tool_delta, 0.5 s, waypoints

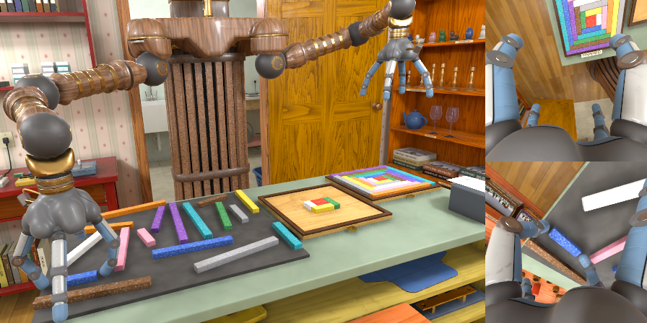R -353 389 597, 0 100 0, 95 0 32, 93, tips 0 -56 179, 146 0 158, 0 56 179, -146 0 157. L 532 121 1233, 0 100 0, -59 0 -81, 195, tips 0 110 179, 110 0 179, 0 -110 179, -110 0 179. Camera 418, -1 27 96, 100 4 0

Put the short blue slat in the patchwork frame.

R500500502499499500489t500506500i500500501m500492500r501500500 L500500500500500500500
